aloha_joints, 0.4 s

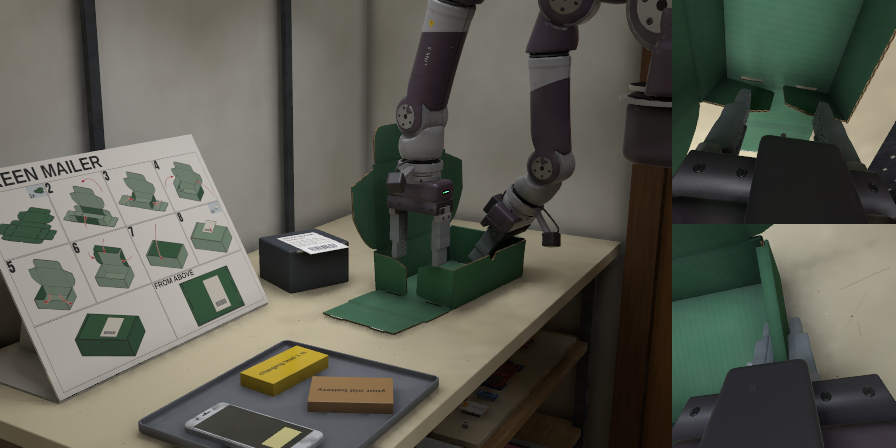R joints -17 64 34 87 15 -39 2, 482 -99 24, 57 0 -82, 0 -100 0, 14. L joints -9 55 25 81 0 19 -81, 466 123 80, 0 0 -100, -100 0 0, 68. Torso joints 881. Base. Camera -277 1191 455, 63 -74 -24, -76 -65 0
[-0.163, 0.965, 0.432, 1.415, 0.000, 0.335, -1.410, 0.72, -0.291, 1.110, 0.594, 1.516, 0.258, -0.681, 0.039, 0.15, 0.881, 0.000, 0.000, 0.000]

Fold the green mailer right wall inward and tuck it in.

[-0.137, 0.967, 0.429, 1.409, 0.000, 0.342, -1.440, 0.81, -0.291, 1.146, 0.597, 1.487, 0.262, -0.704, 0.039, 0.12, 0.880, 0.000, 0.000, 0.000]
